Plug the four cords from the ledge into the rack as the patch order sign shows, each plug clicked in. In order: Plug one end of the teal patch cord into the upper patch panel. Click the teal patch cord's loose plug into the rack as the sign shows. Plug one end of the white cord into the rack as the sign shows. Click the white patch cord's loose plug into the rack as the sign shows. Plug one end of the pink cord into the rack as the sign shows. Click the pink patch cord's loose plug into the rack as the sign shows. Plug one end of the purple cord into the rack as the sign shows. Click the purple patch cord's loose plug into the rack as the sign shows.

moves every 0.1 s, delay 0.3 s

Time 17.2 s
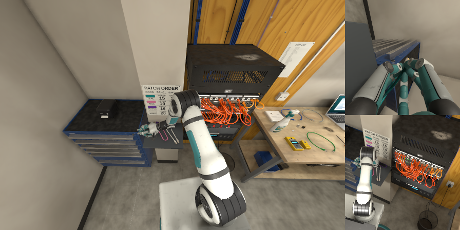C547 R440690384409542498475450583008t500492646i516497646m508512646r496512643l491497643e515574339

hold
hold
hold
hold
hold
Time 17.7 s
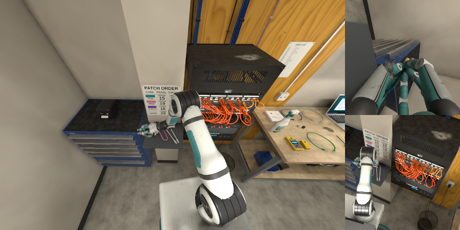C547 R440690384409542498475450583008t500492646i516497646m508512646r496512643l491497643e515574339

R500498501501499501500
R499497503502498502500
R497496505503496503500
R496495507504495503500
R495494508504495504500
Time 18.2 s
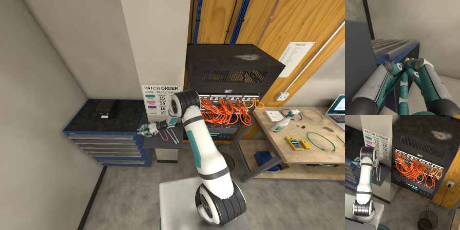C547 R440690385409542498475449582008t500492646i516497646m508512646r496512643l491497643e515575339

R496494508504495504500
R497495506504496503500
R499496504503497502500
R500497501
hold
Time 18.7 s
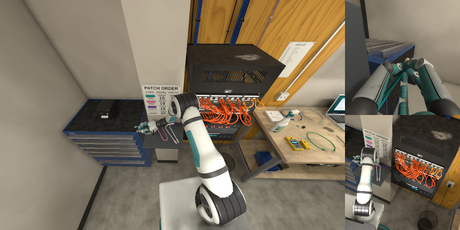C547 R437687389407536492471442576008t500492646i516497646m508512646r496512643l491497643e515579341

R501499499
hold
hold
hold
hold
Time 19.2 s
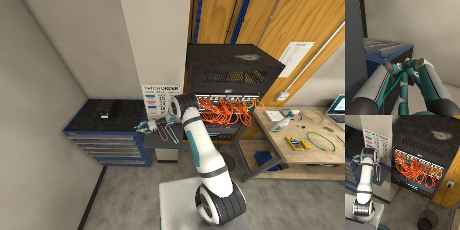C547 R436687390407535491470441575008t500492646i516497646m508512646r496512643l491497643e515580342

hold
hold
hold
hold
hold
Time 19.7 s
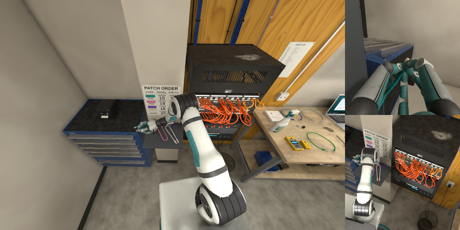C547 R436687390407535491470441575008t500492646i516497646m508512646r496512643l491497643e515580342

hold
hold
hold
hold
hold
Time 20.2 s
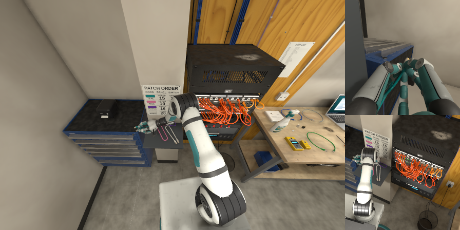C547 R436687390407535491470441575008t500492646i516497646m508512646r496512643l491497643e515580342

hold
hold
hold
hold
hold
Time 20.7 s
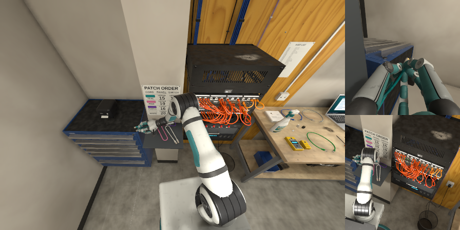C547 R436687390407535491470441575008t500492646i516497646m508512646r496512643l491497643e515580342

hold
hold
hold
R500498501
R499498502
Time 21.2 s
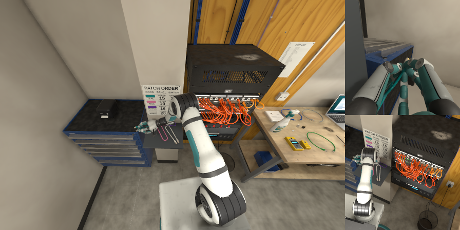C547 R436687390407535491470441575008t500492646i516497646m508512646r496512643l491497643e515580342

R498499504
R497500506
R498501506
R499503504
R500507501
R500508501
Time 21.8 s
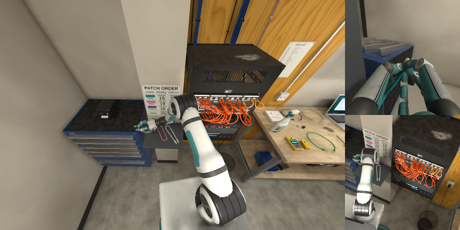C547 R435687392407535491470441575008t500492646i516497646m508512646r496512643l491497643e514582342

R500507502
R499506502
R498504504
R497501506
R497499505
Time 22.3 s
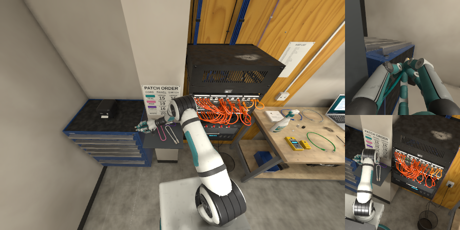C547 R434691394407535491470441575008t500492646i516497646m508512646r496512643l491497643e514586344

R498499503
R500499501
hold
hold
hold
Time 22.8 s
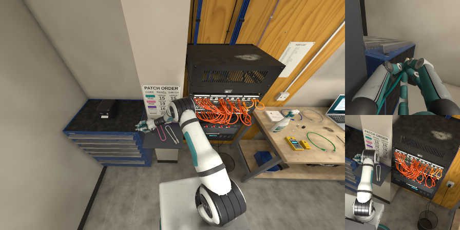C547 R432692396407535491470441575008t500492646i516497646m508512646r496513643l490497643e513589345

hold
R500499501501501501500
R499499503
R498500504502502502500
R497500506503502503500
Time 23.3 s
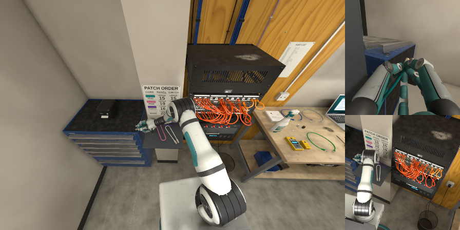C547 R432692397407535491470441575008t500492646i516497646m508512646r496513643l490497643e513589345

R497498505503502503500
R497494504502502502500
R498491503502502502500
R499490503503502503500
R499491504503502503500
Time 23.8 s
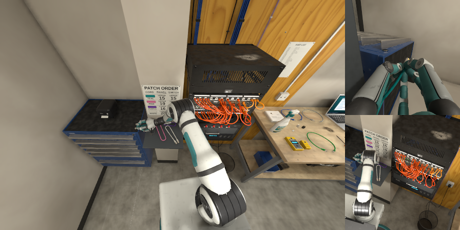C547 R430693400405532495475437573008t500492646i516497646m508512646r496513643l491497643e512591345

R498493505503502503500
R496495507503502503500
R495497507503502502500
R495497507502502502500
R494497505502501502500
